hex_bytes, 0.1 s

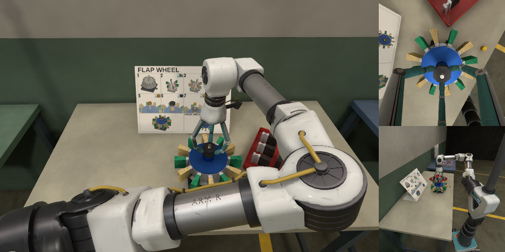R 76 595 509, 0 100 -1, -16 -1 -99, 42, tips 0 -27 198, 23 14 199, -24 14 199. Base. Camera 752, 1 69 72, 100 -1 0

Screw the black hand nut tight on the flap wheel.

8058018027F87F8AC9D90800800800800800800800800800800800800
